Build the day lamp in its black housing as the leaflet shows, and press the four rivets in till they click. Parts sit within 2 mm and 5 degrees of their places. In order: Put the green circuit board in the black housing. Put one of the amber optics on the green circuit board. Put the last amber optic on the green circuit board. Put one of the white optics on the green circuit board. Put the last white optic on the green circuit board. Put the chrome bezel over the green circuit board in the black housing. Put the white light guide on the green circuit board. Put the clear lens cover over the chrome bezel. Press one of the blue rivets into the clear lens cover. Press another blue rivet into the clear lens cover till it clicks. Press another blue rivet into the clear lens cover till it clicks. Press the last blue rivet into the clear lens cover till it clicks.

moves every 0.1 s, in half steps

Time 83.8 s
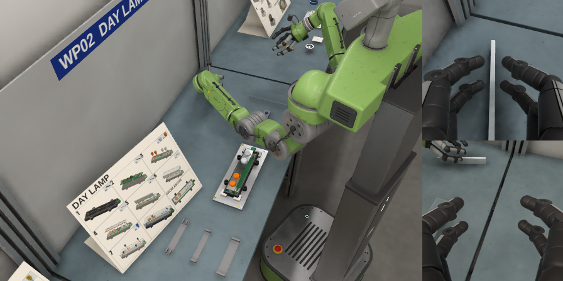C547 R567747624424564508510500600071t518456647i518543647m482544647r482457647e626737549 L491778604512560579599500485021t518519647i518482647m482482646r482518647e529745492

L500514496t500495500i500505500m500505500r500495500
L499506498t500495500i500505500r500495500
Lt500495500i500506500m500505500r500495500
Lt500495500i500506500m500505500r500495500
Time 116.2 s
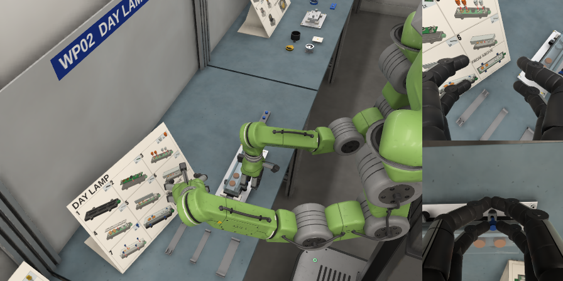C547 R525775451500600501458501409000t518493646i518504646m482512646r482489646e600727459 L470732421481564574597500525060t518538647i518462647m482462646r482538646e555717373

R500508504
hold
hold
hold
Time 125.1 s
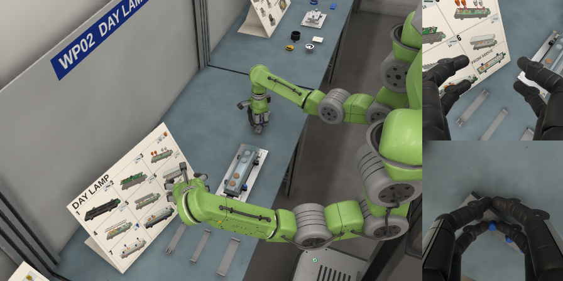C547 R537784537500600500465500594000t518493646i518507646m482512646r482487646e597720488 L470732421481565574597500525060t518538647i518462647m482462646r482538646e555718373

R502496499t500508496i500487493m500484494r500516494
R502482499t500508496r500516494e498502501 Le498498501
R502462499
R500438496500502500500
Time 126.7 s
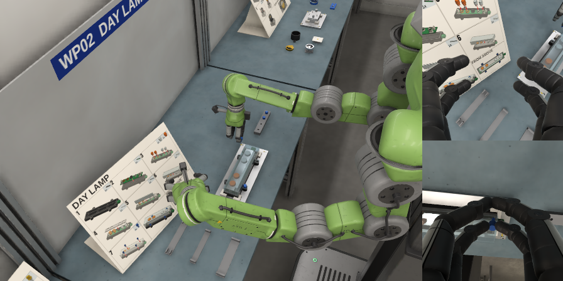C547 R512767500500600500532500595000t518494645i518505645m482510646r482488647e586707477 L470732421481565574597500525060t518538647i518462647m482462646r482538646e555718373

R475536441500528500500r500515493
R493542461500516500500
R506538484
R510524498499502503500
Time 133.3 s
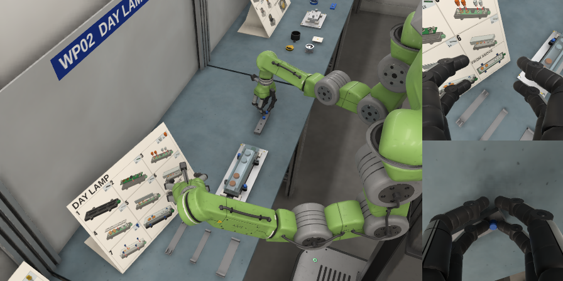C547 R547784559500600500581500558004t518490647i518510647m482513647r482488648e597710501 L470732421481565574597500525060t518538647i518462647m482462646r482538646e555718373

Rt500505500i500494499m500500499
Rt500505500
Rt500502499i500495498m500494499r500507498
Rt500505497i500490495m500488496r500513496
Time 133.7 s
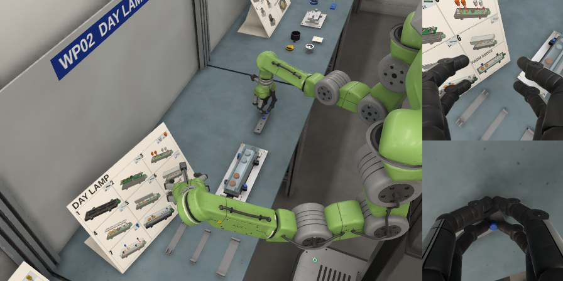C547 R547784559500600500581500558000t518493647i518506647m482514647r482488647e597710501 L470732421481565574597500525060t518538647i518462647m482462646r482538646e555718373

Rt500508495i500485492m500483493r500517493
R501496497r500517493
R501484497
R501464497t500508496
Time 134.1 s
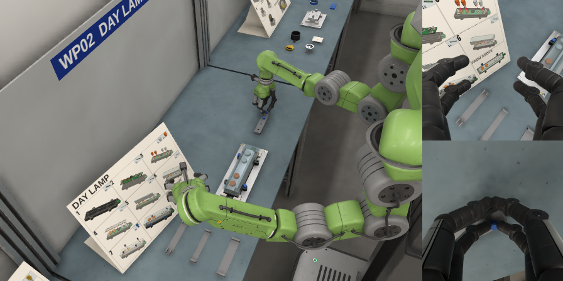C547 R547783559500600500581500558000t518494646i518505646m482513647r482490647e597710500 L470732421481565574597500525060t518538647i518462647m482462646r482538646e555718373

R500438496
R496420486
R481428458500494500500
R463446431500490500500
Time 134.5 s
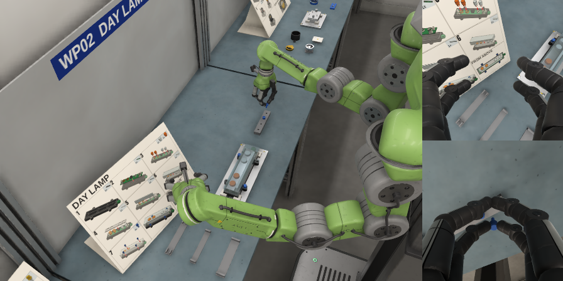C547 R545769555499600501580500559000t518494646i518505646m482513647r482490647e597705497 L470732421481565574597500525060t518538647i518462647m482462646r482538646e555718373

R453470414499486498500
R448486407497484499500
R447498406497484499500e485502463
R450500407498486501500e486504465
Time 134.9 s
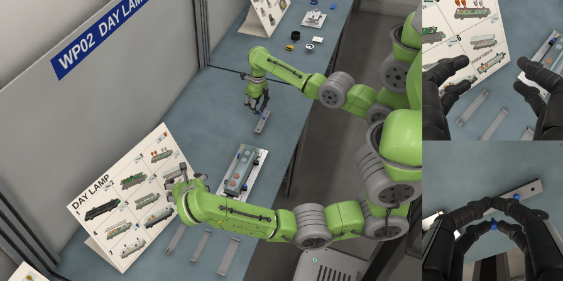C547 R534766537500600501574500568000t518494646i518505646m482513647r482490647e595704489 L470732421481565574597500525060t518538647i518462647m482462646r482538646e555718373

R450500407498486501500e484504466
R450498407500486500500e481500469
R450500407500484500500e477500471
R450498407498484501500e476498472
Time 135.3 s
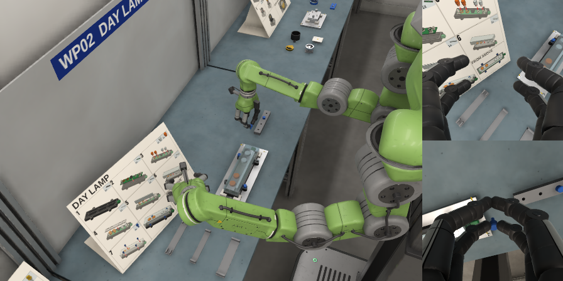C547 R524766517500600501566499575000t518494646i518505646m482513647r482490647e592704481 L470732421481565574597500525060t518538647i518462647m482462646r482538646e555718373

R450498407498486501500
R450498407498486501500
R450500408498484501500
R450498408498484501500
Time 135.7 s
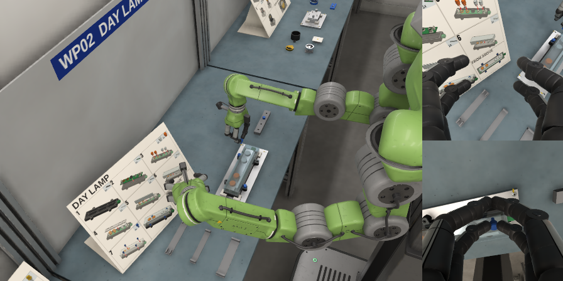C547 R513766498500600500557500582000t518494646i518505646m482513647r482490647e587703475 L470732421481565574597500525060t518538647i518462647m482462646r482538646e555718373

R450498408498486501500
R450498408498486501500
R450502408500486500500
R452506407499486503500
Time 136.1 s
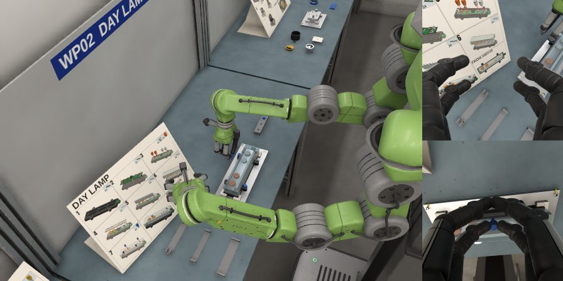C547 R502766479501600500549499587000t518494646i518505646m482513647r482490647e578700469 L470732421481565574597500525060t518538647i518462647m482462646r482538646e555718373

R463522416499486503500
R478536429499488503500
R495542456
R505538482
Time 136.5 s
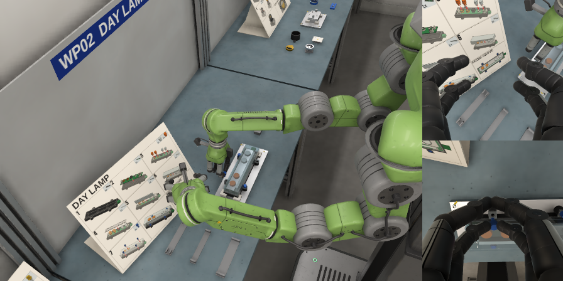C547 R496773464500600500542499591000t518494646i518505646m482513647r482490647e573701463 L470732420481564574597500525060t518538647i518462647m482462646r482538646e555718373

R510524498
Re501528502
Re499524503
Re497520504
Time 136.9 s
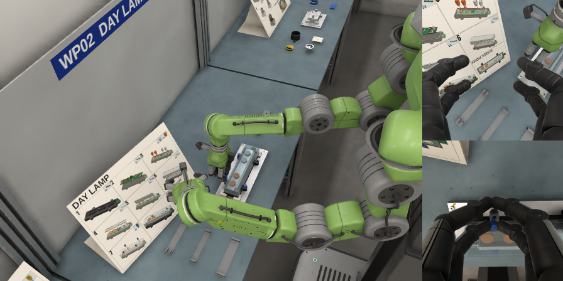C547 R497776463500600500542500591000t518494646i518505646m482513647r482490647e574704463 L470732421481564574597500525060t518538647i518462647m482462646r482538646e555718373

Re496516502
Re496512500
Re496512500
hold
R504500500502500499500
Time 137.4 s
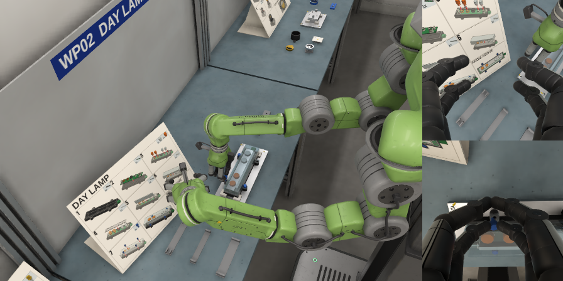C547 R497776463500600500542500591000t518494646i518505646m482513647r482490647e574704463 L470732421481564574597500525060t518538647i518462647m482462646r482538646e555718373

R504504500501500497500e493506499 Le498498501
R504504500e493508499
R504502500e496510500 Le498498501
R504504500e497506499
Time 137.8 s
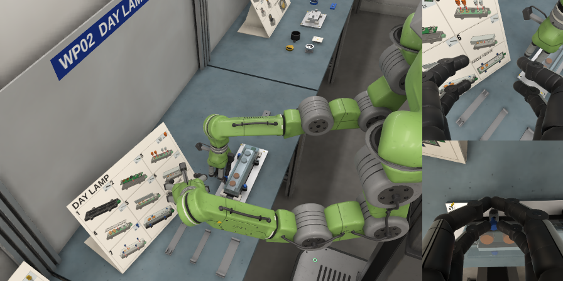C547 R497777463501600501542499591000t518494646i518505646m482513647r482490647e574706463 L470732421481564574597500525060t518538647i518462647m482462646r482538646e555718373

R504508500e496506500
R503510501
R503514501
R504516500
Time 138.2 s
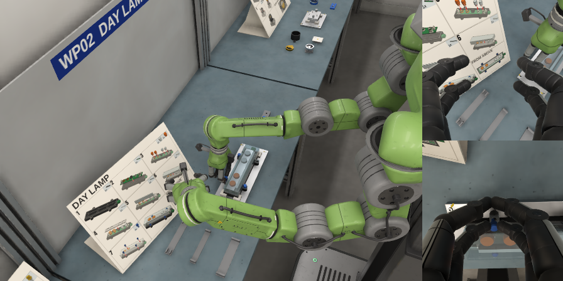C547 R497778463501600500542499591000t518494646i518505646m482513646r482490646e573706463 L470732421481564574597500525060t518538647i518462647m482462646r482538646e555718373

R504520500498500501500
R505524502
R507526501
R501500502
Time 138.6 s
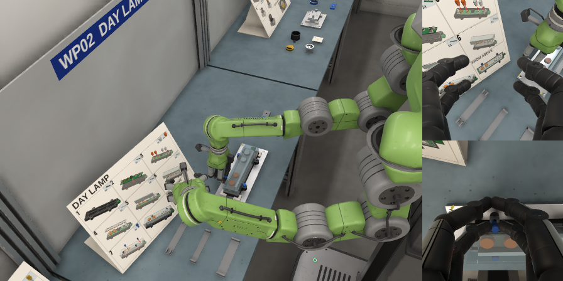C547 R496779463500600499542500591000t518494646i518505646m482514646r482492645e573706463 L470732421481564574597500525060t518538647i518462647m482462646r482538646e555718373

Rr500513495
hold
hold
hold
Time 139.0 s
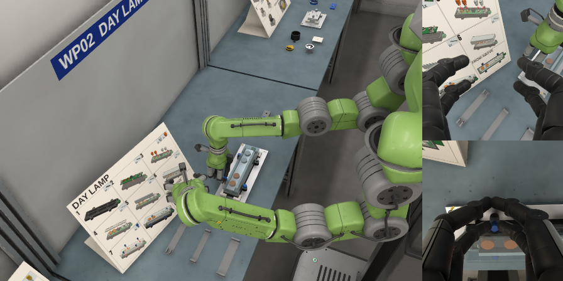C547 R496779463501600500542500591000t518494646i518505646m482514646r482491646e573706463 L470732421481565574597500525060t518538647i518462647m482462646r482538646e555718373

hold
hold
hold
hold
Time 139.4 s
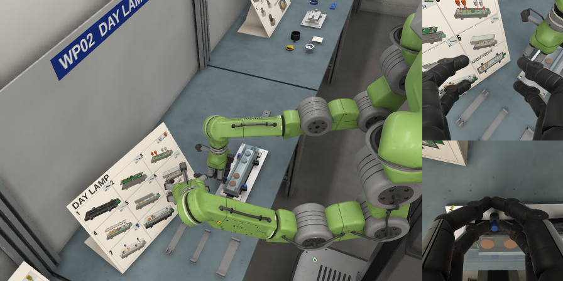C547 R496778463500600500542500591000t518494646i518505646m482514646r482491646e573706463 L470732421481564574597500525060t518538647i518462647m482462646r482538646e555718373

R503490501502500499500e491482500 Le500490500
R503482501505500496500e486474498
Re486482498
R503496501
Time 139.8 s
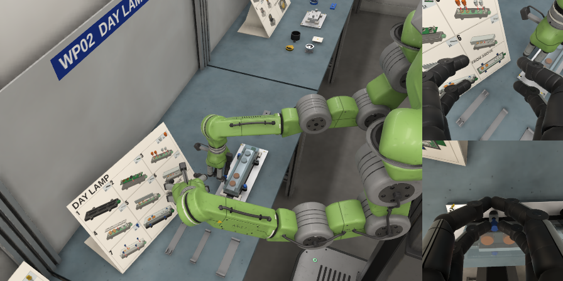C547 R496776463503600502542497591000t518494646i518505646m482514646r482491646e572703462 L470732421481564574597500525060t518538647i518462647m482462646r482538646e556716373

hold
hold
hold
hold
R506500499
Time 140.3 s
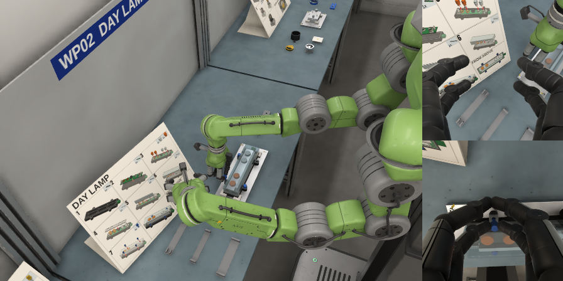C547 R496776463503600502542497591000t518494646i518505646m482514646r482491646e571703462 L470732421481564574597500525060t518538647i518462647m482462646r482538646e556716373

R508502498501500502500
R510504498502500504500
hold
R504502500499500503500
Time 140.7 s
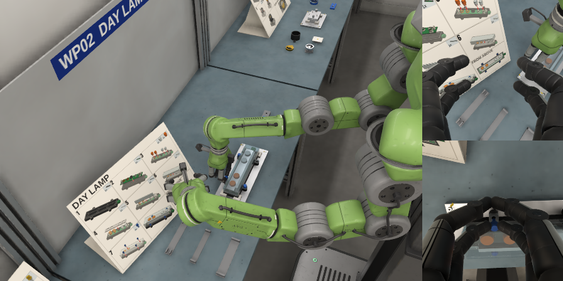C547 R497777463501600502542497591000t518494646i518505646m482514646r482491646e574704462 L470732421481564574597500525060t518538647i518462647m482462646r482538646e556716373

R503506501
R504510500
R503512501
R503510501498500501500
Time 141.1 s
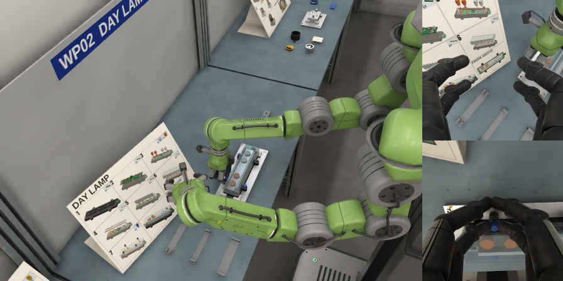C547 R497779463500600502542498591000t518494646i518505646m482514646r482491646e574705462 L470732421481564574597500525060t518538647i518462647m482462646r482538646e556716373

R503510501
R504510503496500502500
R503510501
R503510501
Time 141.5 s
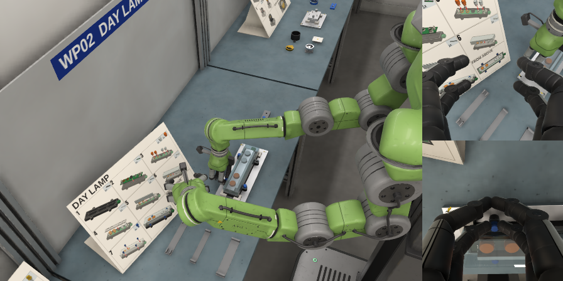C547 R497781463500600500542500591000t518494646i518505646m482513646r482491646e574706463 L470732421481564574597500525060t518538647i518462647m482462646r482538646e556716373

hold
hold
R504504500
R504500500
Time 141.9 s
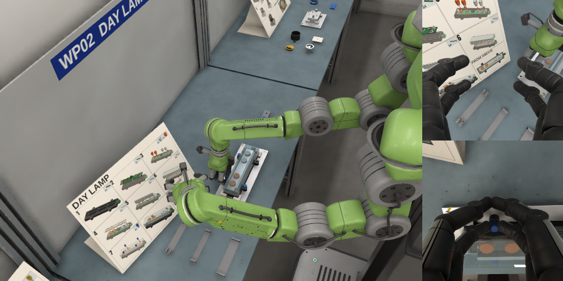C547 R497781463500600500542500591000t518494646i518505646m482513646r482491646e574706463 L470732421481564574597500525060t518538647i518462647m482462646r482538646e556716373

Rt500503498i500493496m500489496r500509496
R504500500500500500500t500494500i500505499m500498499r500498499
Rt500489501i500513501m500505501r500491501
Rt500489501i500514501m500506500r500491501
